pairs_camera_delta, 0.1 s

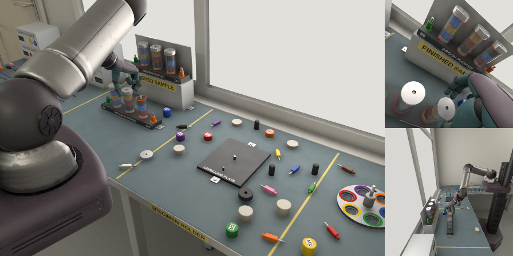R -236 -140 1242, 4 83 55, 71 -41 57, 50, tips 12 13 124, 24 79 125, 6 78 125, -10 40 66, -21 39 59. Base. Camera 665, -4 -84 -55

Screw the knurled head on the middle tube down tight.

position x=-2 y=+0 z=+0 rotation rx=-0.1 ry=+0.0 rz=+0.1 grip=-1 thumb thumb_x=+3 thumb_y=+1 thumb_z=+0 index index_x=+0 index_y=+1 index_z=+0 middle middle_x=+0 middle_y=+0 middle_z=+0 ring ring_x=+0 ring_y=+0 ring_z=-1 little little_x=+0 little_y=+0 little_z=+0 | base forward=+0 left=+0 turn_left=+0.0
